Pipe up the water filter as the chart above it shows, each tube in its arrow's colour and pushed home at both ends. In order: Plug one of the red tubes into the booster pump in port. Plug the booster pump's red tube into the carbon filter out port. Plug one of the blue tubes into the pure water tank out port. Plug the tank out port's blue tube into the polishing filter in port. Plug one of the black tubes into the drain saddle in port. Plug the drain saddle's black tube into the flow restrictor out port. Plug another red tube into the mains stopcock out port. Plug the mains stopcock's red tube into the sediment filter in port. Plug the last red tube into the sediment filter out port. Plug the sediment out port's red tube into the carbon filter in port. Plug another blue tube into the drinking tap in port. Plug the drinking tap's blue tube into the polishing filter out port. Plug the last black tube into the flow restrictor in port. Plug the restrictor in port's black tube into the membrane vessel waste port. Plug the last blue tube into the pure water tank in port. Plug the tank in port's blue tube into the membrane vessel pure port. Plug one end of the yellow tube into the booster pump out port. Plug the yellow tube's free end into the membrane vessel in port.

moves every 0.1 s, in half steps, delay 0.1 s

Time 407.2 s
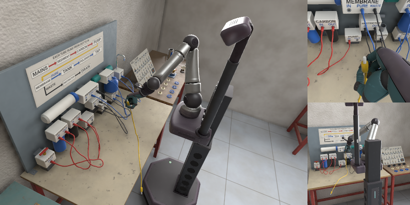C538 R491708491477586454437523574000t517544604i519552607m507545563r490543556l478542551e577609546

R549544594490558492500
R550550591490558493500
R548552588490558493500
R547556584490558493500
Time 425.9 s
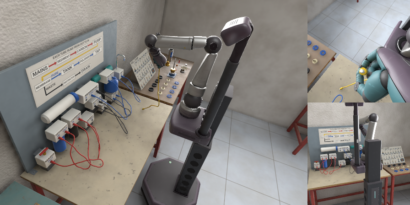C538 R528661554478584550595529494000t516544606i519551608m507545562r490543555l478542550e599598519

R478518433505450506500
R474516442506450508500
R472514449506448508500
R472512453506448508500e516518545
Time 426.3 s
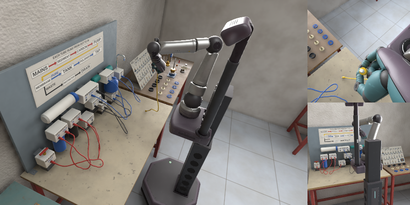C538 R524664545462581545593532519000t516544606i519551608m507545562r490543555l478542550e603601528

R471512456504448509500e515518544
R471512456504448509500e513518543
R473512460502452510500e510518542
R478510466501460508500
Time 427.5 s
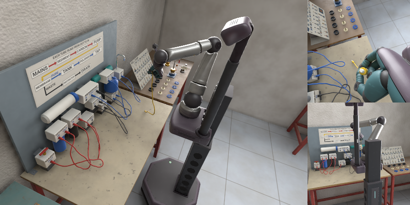C538 R516666534442576528575538554000t516544606i519551608m507545562r490543555l478542550e605605538

hold
hold
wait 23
R494510487496492500500
R485522472489486500500
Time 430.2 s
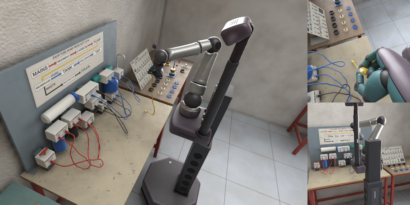C538 R516667534442576527575538555000t516544606i519551608m507545562r490543555l478542550e605605538

R472538449483474501500
R462552431477466502500e476502511
R455562419472458502500e469500510
R452568412471456500500
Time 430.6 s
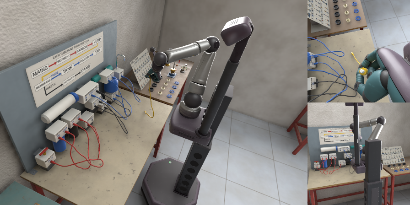C538 R511674525438578510566544561000t516544606i519552608m507545562r490543555l478542550e602605539

R450572409472452497500
R449576407475452498500
R448580405479450498500e436488479
R450584404484450498500
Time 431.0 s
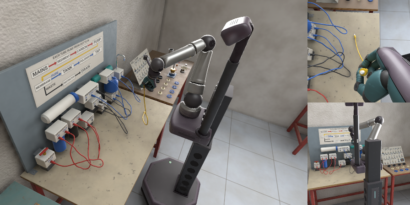C538 R503685510440579485550552569000t516544606i519552608m507545562r490543555l478542550e594604539

R451586406491452500500
R453586411496454502500
R456586417502456504500e402492459
R458586420504458505500e388508480
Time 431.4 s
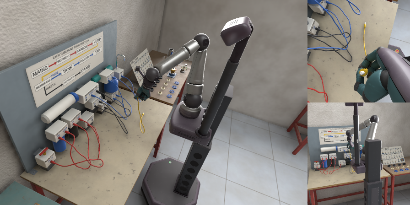C538 R496698495446578468532554577000t516544606i519552608m507545562r490543555l478542550e581601531

R458590422508458507500e371522492
R458598422510458508500e358536492
R460606421514458511500e349546482
R462612421516456510500
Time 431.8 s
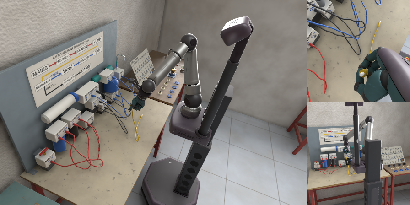C538 R489712483451577460512552585000t516544606i519552608m507545562r490543555l478542550e561605530

R463616422517456512500
R464618426516454510500
R466622430516454510500
R469624435517456508500
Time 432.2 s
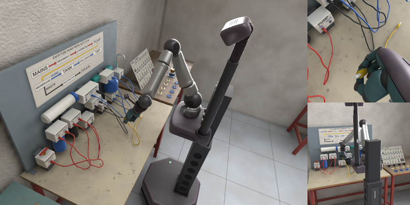C538 R483730472457578456489545589000t516544606i519552608m507545562r490543555l478542550e538616525

R470626439516456506500
R472626442517458503500
R473628444519460503500e398612445
R474630448521462504500e408616438
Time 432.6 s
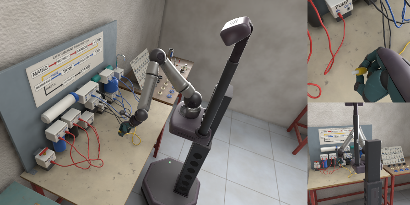C538 R479750462466582454468536588000t516544606i519552608m507545562r490543555l478542550e520631516

R476630447524464505500e417620428
R477630449525468506500
R479630448526474510500
R481632447530478513500
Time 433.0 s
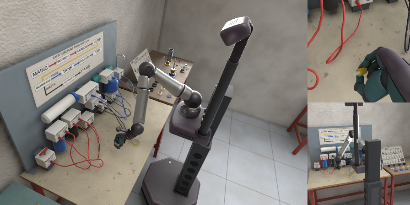C538 R475770454472586459452525584000t516544606i519552608m507545562r490543555l478542550e509649505

R483620453529482515500
R486596460524488515500
R492564473517492512500
R498534486
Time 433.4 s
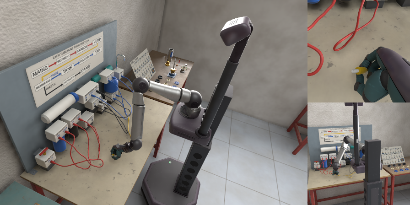C538 R472786448468589468444510582000t516544606i519552608m507545562r490543555l478542550e504665490

hold
R502504499
hold
hold
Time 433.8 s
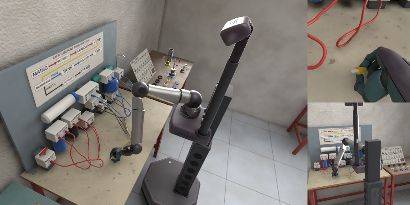C538 R472788447467589469443507582000t516544606i519552608m507545562r490543555l478542550e504667488

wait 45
R505494487498496501500
R510492469498492501500
R519486441496486500500
R526482420496482500500
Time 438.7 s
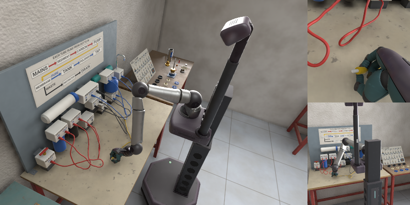C538 R473788443468589468441508580000t516544606i519552608m507545562r490543555l478542550e504667486

R528480406493478499500
R527482400493476499500
R524484397493476499500
R520486394493476499500
